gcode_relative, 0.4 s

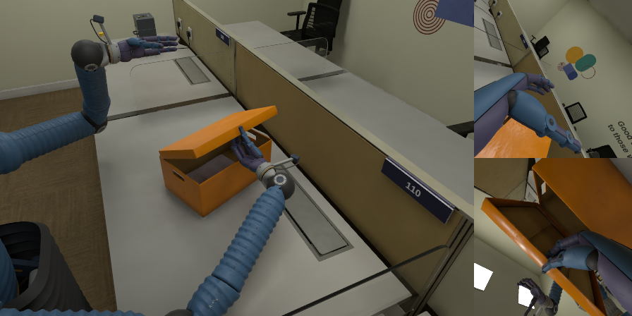R 868 117 291, -18 67 72, -14 71 -69, 0, tips 15 36 144, 23 51 142, 6 50 141, -10 49 137. L 698 301 548, 88 -47 5, -47 -86 21, 116, tips 15 27 139, 23 -111 142, 6 -111 142, -11 -111 137. Camera 507 -721 877, 30 73 -61, 92 -39 -1

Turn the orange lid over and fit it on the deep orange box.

T1 G91 G1 X3.3 Y-7.9 Z-23.0 A-0.9 B-0.2 C0.3 S0.0
T1 M100 (thumb) -1.6 -13.2 2.3
T1 M100 (index) 1.3 8.5 4.1
T1 M100 (middle) 0.1 2.6 1.7
T1 M100 (ring) -0.3 1.6 1.0
T2 G91 G1 X-0.3 Y1.9 Z0.3
